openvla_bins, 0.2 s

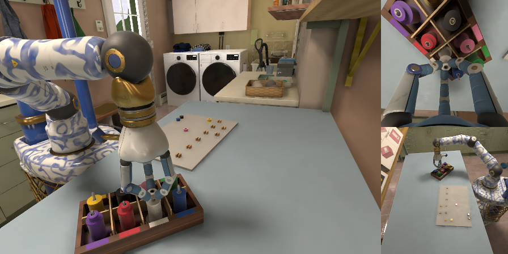R -76 126 417, 7 91 41, 71 -33 62, 13, tips 0 -12 145, 16 8 147, -12 7 147. Base. Camera 365, -5 -92 -39

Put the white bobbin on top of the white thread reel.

128 133 130 128 128 128 1 128 128 128 128 127 127 128 129 128 128 128 128
